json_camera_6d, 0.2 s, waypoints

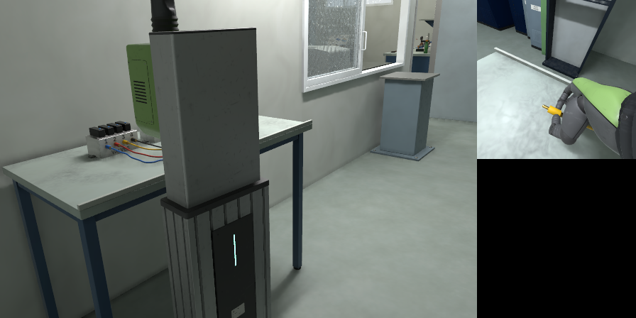R 14 -166 1792, 6 72 69, 82 36 -45, 3, tips 17 33 106, 19 59 107, 6 45 63, -10 43 56. Base. Camera 1343, -4 -95 -32
{"arm": {"position": [0.014, -0.166, 1.792], "rotation": [0.574, -0.589, 0.569, 0.816, 0.360, -0.452], "gripper": 0.003, "thumb": [0.017, 0.033, 0.106], "index": [0.019, 0.059, 0.107], "middle": [0.006, 0.045, 0.063], "ring": [-0.010, 0.043, 0.056]}, "base": [0.000, 0.000, 0.000]}

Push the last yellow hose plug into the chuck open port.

{"arm": {"position": [-0.004, -0.178, 1.797], "rotation": [0.454, -0.662, 0.597, 0.891, 0.330, -0.312], "gripper": 0.000, "thumb": [0.018, 0.036, 0.105], "index": [0.019, 0.054, 0.105], "middle": [0.007, 0.045, 0.063], "ring": [-0.010, 0.042, 0.056]}, "base": [0.000, 0.000, 0.000]}
